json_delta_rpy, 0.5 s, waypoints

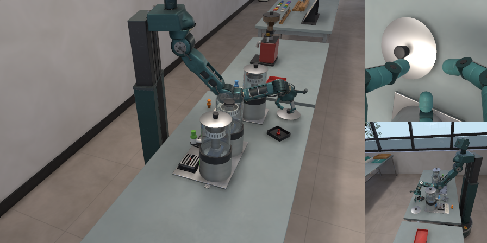R 639 91 99, 19 34 -92, -53 -76 -39, 47, tips 0 -32 153, 28 16 153, -28 16 153. Base. Camera 382 -1516 1008, -18 83 -54, 98 18 -5

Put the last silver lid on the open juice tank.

{"arm": {"position": {"x": 22.2, "y": 80.8, "z": -11.0}, "rotation": {"roll": 14.7, "pitch": -11.9, "yaw": 4.0}, "thumb": {"thumb_x": 0.0, "thumb_y": -0.2, "thumb_z": 0.0}, "index": {"index_x": -0.9, "index_y": -0.5, "index_z": -0.1}, "middle": {"middle_x": 0.9, "middle_y": -0.5, "middle_z": -0.1}}, "base": {"forward": -0.1, "left": 0.0, "turn_left": 0.0}}
